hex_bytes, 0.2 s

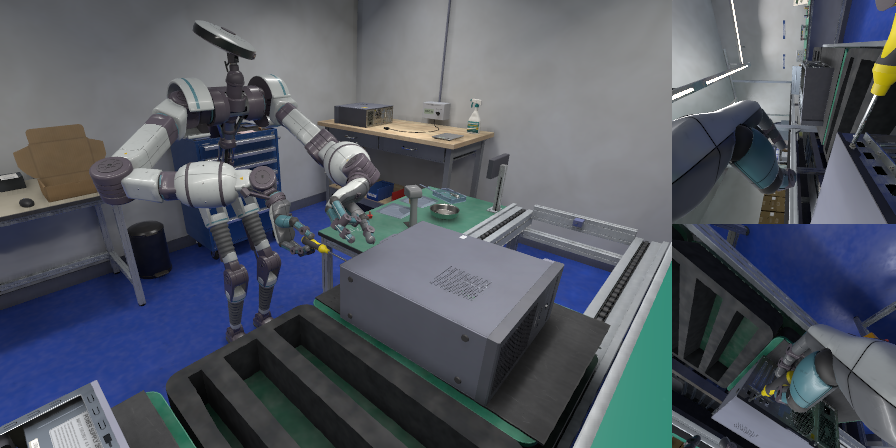R -82 483 948, 76 4 -65, -7 100 -3, 14, tips 21 40 153, 33 73 154, 8 75 154. L 52 386 783, 38 48 -79, 76 33 56, 24, tips 21 -27 153, 22 -89 155, 9 -54 93. Base. Camera 1496, 0 41 91, 100 1 0

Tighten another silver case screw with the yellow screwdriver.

7F88068028857C5D3EFEB800800800800800800800800800800800800800800800CD1800800800800800800800800800800800800
